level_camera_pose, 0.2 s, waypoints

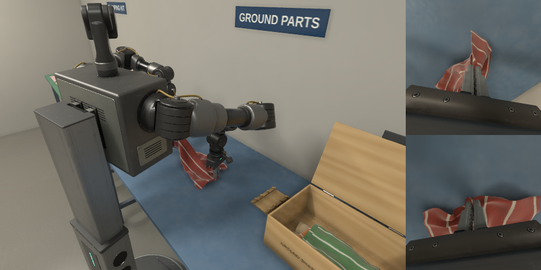R 56 788 980, 0 100 0, -58 0 -82, 5. L -165 629 1195, 12 99 -10, 62 0 79, 2. Base. Camera 803, -1 49 87, 100 1 0
R514697495500600500442500418005 L459657549512599490562500579002 B500500500

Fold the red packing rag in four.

R514696495500600500442500418006 L459657549512599491562500579000
